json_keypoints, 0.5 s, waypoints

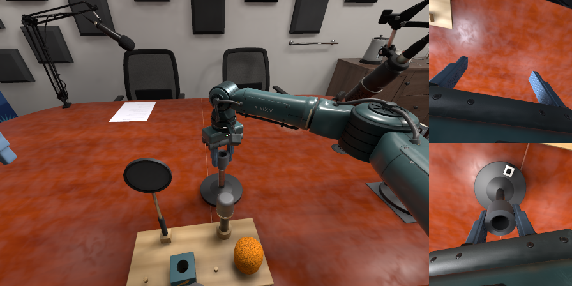R 551 -71 144, 0 0 -100, -42 91 0, 42. L 401 399 314, 0 0 -100, 0 100 0, 110. Base. Camera 116 -8 524, 81 -7 -58, -9 -100 0
{"right": {"points": [550.2, -71.3, 264.1, 563.9, -99.1, 144.0, 537.4, -42.6, 144.1]}, "left": {"points": [401.2, 398.5, 433.6, 401.2, 463.8, 313.8, 401.4, 333.8, 313.5]}, "base": [0.0, 0.0, 0.000]}

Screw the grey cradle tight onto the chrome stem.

{"right": {"points": [550.5, -71.6, 261.9, 537.9, -94.2, 141.9, 564.1, -48.7, 142.0]}, "left": {"points": [401.4, 398.6, 433.6, 401.3, 463.9, 313.7, 401.5, 333.9, 313.4]}, "base": [-0.1, 0.0, 0.000]}
